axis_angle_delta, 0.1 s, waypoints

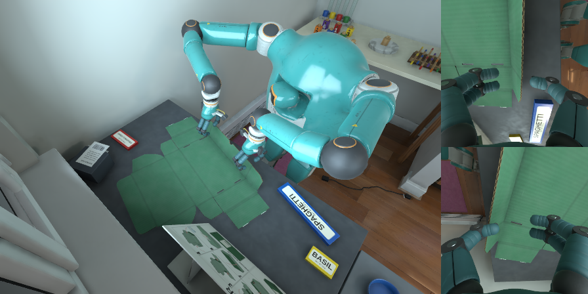R 376 -181 82, 5 0 -100, 94 35 5, 46, tips 0 -32 130, 12 31 131, -12 31 130. L 349 58 79, 9 -1 -100, -99 9 -9, 46, tips 0 32 130, 12 -31 130, -12 -31 130. Base. Camera 752 444 838, -36 -53 -77, -83 56 1

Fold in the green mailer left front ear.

right position: 2.8 2.0 -0.8; rotation: -0.03 -0.01 1.00 15.5; gripper: 4.6; thumb: 0.0 0.0 0.0; index: 0.0 0.0 0.0; middle: 0.0 0.0 0.0
left position: -0.1 1.0 -0.3; rotation: 0.03 -0.25 -0.97 4.8; gripper: 4.6; thumb: 0.0 0.1 0.1; index: 0.0 0.0 0.0; middle: 0.0 0.2 0.0
base: 0.0 0.0 0.0
